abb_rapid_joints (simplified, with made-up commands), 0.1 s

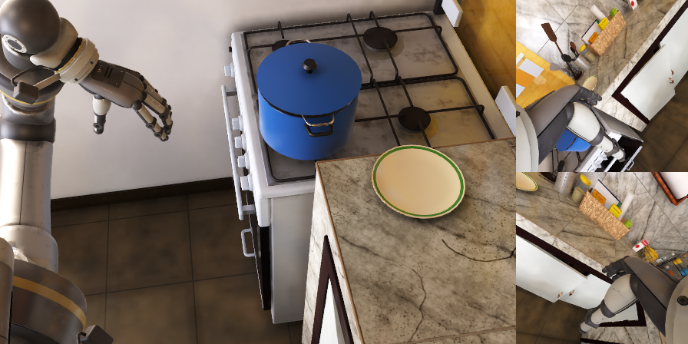R joints 159 19 -72 123 -86 106 -76, 509 30 1112, 0 0 -100, 100 0 0, 81, tips 13 -10 103, 18 89 104, 3 90 105, -11 90 102, -24 88 86. L joints -33 68 141 121 116 -115 18, 344 438 1153, 0 0 -100, -100 0 0, 81, tips 13 10 103, 18 -89 104, 3 -90 105, -11 -90 102, -24 -88 86. Torso joints 101. Camera 613 -87 1761, -10 61 -79, 99 12 -3
T_ROB_R: MoveAbsJ [158.7,18.8,-72.4,123.3,-85.7,106.0,-75.7], v10, fine, tool0;
T_ROB_R: g_MoveTo 80.6;
T_ROB_R: Set_thumb [12.5,-10.3,103.3];
T_ROB_R: Set_index [17.8,89.0,104.3];
T_ROB_R: Set_middle [3.3,89.6,105.3];
T_ROB_R: Set_ring [-10.6,89.9,102.2];
T_ROB_R: Set_little [-23.7,87.8,85.8];
T_ROB_L: MoveAbsJ [-33.5,68.2,141.3,121.4,115.7,-115.2,18.4], v10, fine, tool0;
T_ROB_L: g_MoveTo 80.6;
T_ROB_L: Set_thumb [12.6,10.3,103.3];
T_ROB_L: Set_index [17.7,-89.0,104.3];
T_ROB_L: Set_middle [3.3,-89.5,105.3];
T_ROB_L: Set_ring [-10.6,-90.1,102.1];
T_ROB_L: Set_little [-23.6,-87.9,85.7];
Set_torso [100.8];

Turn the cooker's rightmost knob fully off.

! wait
